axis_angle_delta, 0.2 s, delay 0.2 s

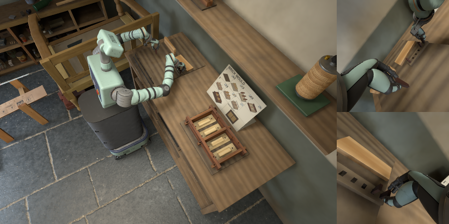R 649 -16 67, 0 -1 -100, 98 -21 0, 18, tips 13 24 105, 18 53 106, 3 55 105. L 527 211 178, 0 0 -100, -98 18 0, 8, tips 13 -27 105, 18 -50 106, 3 -44 104. Base. Camera 3 -1004 1388, 23 44 -87, 88 -47 0

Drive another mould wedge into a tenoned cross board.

right position: 0.0 0.0 0.0; gripper: 1.1; thumb: 0.0 0.0 0.0; index: 0.0 -0.5 -0.1; middle: 0.0 -0.9 0.0
left gripper: 0.0; thumb: 0.2 -0.6 -0.1; index: -0.1 0.7 -0.2; middle: 0.0 0.0 0.0
base: 0.0 0.0 0.0
